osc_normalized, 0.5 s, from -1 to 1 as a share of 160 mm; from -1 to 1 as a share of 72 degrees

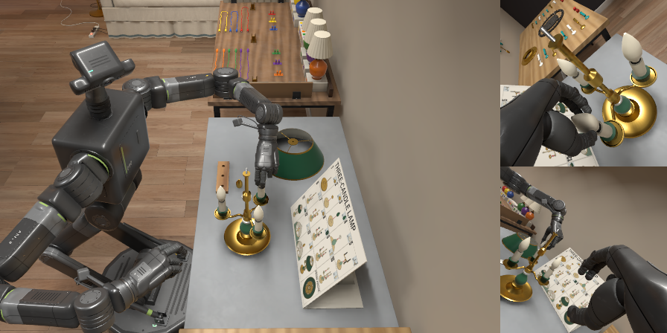R 331 -374 340, 35 54 -76, 41 64 65, 49, tips 15 15 124, 24 79 125, 6 78 125, -10 40 66, -22 39 60. L 493 58 239, 0 0 -100, -8 100 0, 24, tips 16 -27 125, 24 -67 124, 6 -67 125, -10 -41 57, -21 -41 51. Base. Camera 612 -891 1197, -12 72 -69, 99 16 0

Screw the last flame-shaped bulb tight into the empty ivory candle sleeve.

[0.003, 0.000, -0.001, 0.000, 0.000, 0.000, -0.02, 0.000, 0.000, 0.000, 0.000, 0.000, 0.000, 0.000, 0.000, 0.000, 0.000, 0.000, 0.000, 0.000, 0.000, 0.000, -0.001, -0.001, -0.001, -0.005, 0.002, -0.332, 0.80, -0.007, 0.009, 0.001, 0.003, -0.010, 0.004, 0.000, 0.000, 0.000, 0.003, -0.016, -0.010, 0.000, 0.000, 0.000, 0.000, 0.000, 0.000]
